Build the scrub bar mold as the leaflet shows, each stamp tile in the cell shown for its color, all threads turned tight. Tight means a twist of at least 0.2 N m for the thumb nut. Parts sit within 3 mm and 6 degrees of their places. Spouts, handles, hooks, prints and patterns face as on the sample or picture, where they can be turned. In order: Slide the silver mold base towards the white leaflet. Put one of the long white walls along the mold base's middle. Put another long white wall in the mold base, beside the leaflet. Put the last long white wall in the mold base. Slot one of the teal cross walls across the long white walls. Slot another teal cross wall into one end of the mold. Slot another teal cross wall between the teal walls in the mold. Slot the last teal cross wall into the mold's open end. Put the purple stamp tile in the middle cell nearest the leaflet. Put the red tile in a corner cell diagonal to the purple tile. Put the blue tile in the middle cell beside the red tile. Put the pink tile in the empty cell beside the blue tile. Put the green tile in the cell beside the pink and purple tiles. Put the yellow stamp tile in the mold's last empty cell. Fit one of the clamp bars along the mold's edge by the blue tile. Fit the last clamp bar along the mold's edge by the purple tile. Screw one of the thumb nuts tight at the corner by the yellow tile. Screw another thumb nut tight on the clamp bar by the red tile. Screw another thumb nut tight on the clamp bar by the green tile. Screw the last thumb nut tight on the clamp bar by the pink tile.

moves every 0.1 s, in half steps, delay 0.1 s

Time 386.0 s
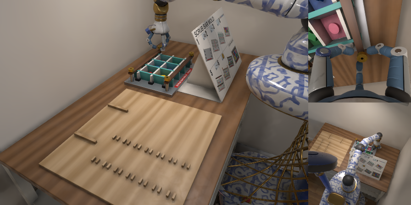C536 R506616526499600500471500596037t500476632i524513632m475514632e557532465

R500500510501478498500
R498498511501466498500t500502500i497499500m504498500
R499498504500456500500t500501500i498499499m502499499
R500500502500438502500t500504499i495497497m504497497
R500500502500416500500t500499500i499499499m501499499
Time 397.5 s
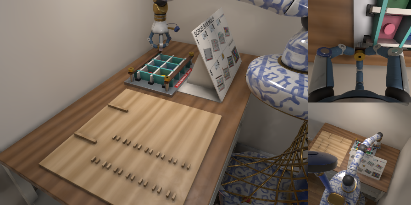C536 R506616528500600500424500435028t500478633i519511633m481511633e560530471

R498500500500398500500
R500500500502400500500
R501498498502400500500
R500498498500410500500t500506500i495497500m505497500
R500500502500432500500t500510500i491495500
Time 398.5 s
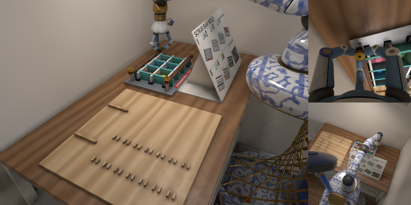C536 R506616528500600500522500403022t500481633i516509633m484510633e562528474

R500500500498600500500m507496496
R502498500500600500500
R500498500500600500500e490506484
R500498500498600500500
R500498498498600500500
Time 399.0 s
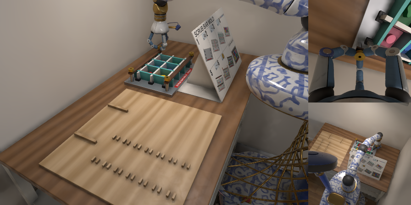C536 R506616528500600500433500426020t500482632i516509632m484509632e560530471

R500498500500600500500
R500498500500600500500
R500498500500600500500
R500498500498600500500
R500498500498600500500
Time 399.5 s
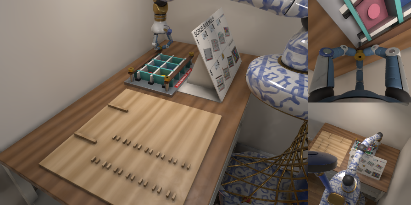C536 R506616528500600501401500513020t500482632i516509632m484509632e559531469

R500498500500600500500e491510490
R500498500500602500500
R500500500498602500500
R500498500498600500500
R500498500500600500500
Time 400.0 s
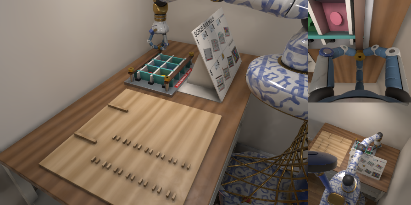C536 R506616528500600500455500589020t500482632i516509632m484509632e557534468

R500500500500602500500
R500498500500600500500e494508493
R500498500500588500500t500502499i496498498m503498498
R500500500500568500500t500500499i499500500m501500500
R500498502499544502500t500499500i501500500m499500500
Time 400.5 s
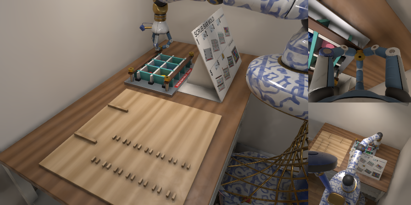C536 R506616528500600500545500589020t500482632i516509632m484509632e556535466

R500498502500518502500t500498500i501501500m499501500
R500500500500504500500t500498500i502501500m498501500
Rt500498500i502502500m498501500
hold
R500500500500488500500
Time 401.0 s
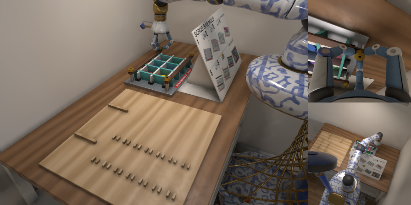C536 R506616528499600500562500579026t500479633i518510633m482511633e556535466

R500500500500468500500t500499500
R500498500500442500500m499500500
R500498500500418500500e501502504
R500500500502404500500
R500502500502400500500
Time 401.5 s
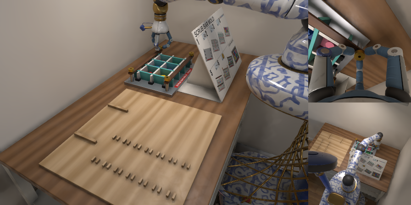C536 R506616528499600500524500597028t500478633i519511633m481511633e557535467

R502500500500400500500
R502498500500400500500
R500498500500400500500
R500500500500398500500
R500500500500398500500e504498501
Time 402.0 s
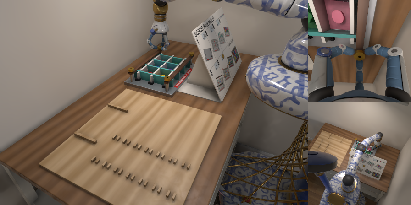C536 R506616528500600500434500575028t500478633i519511633m481511633e558533468

R500500498502400500500
R500500498502400500500
R500498500500400500500
R500498502500400500500
R500500500500400500500
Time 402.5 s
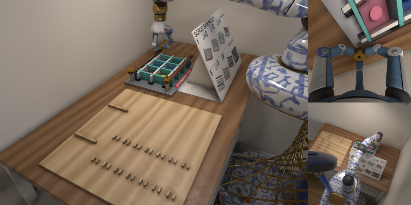C536 R506616528500600500401500487028t500478633i519511633m481511633e559532470

R502500500500400500500e502498501
R502500500500400500500
R500500498500400500500
R500498500500400502500
R500498500500400502500
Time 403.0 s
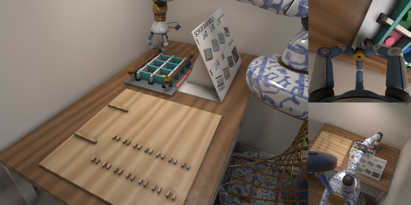C536 R506617528500600499455500411028t500478633i519511633m481511633e560531472

R500498500502400500500
R500500500502412500500t500506500i495497500m505497500
R500500500500430500500t500510500
R500500502500468500500t500505500
R500500500500514500500t500499499i498499499m502499499
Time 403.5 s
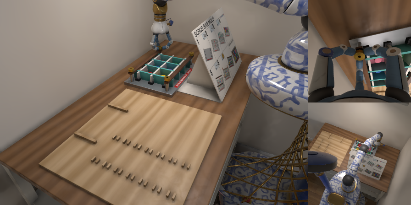C536 R506616528500600500538500407022t500482633i517510633m483509633e562529474

R500500498500554500500t500500497i496496496m505497496
R500500500500584500500t500504497i493495495m507496495e493504487
R500500500500598500500t500506497i492496495m508495495
R500500500500600500500m507495495
R500498500500600500500t500505497
